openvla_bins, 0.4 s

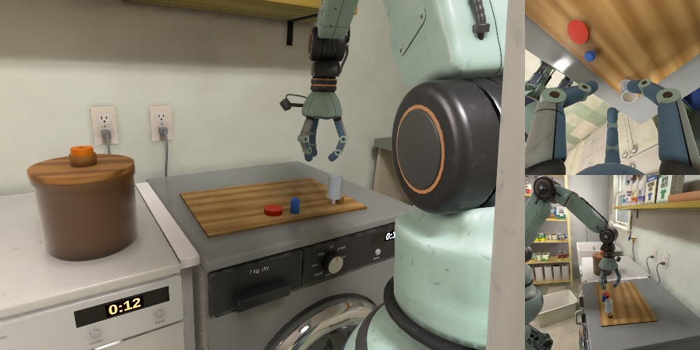R 137 -52 818, -3 96 29, 77 -16 62, 49, tips 0 -33 146, 28 16 146, -28 16 146. Base. Camera 328, 2 -96 -28

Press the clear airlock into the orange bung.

164 145 148 128 128 128 89 128 128 128 128 128 128 128 128 128 128 128 128
